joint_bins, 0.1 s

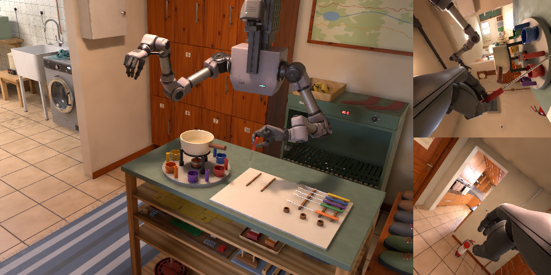R joints 60 26 100 28 -95 0, 644 -405 500, 46 -2 -89, 89 9 45, 30, tips 15 25 125, 22 69 125, 5 70 125, -11 40 66, -27 38 59. L joints -3 33 126 97 -44 -112, 497 174 221, 87 -40 -29, 28 88 -38, 7, tips 15 -35 124, 21 -57 126, 5 -57 125, -12 -42 56, -28 -40 51. Torso joints 731. Base. Camera 1995 606 931, -83 -38 -41, -43 90 3

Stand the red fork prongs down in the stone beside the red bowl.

128 128 128 128 128 128 79 128 128 128 128 128 128 128 128 128 128 128 128 128 128 128 135 114 129 124 107 117 0 128 128 128 128 128 128 128 128 128 128 128 128 128 128 128 128 128 128 128
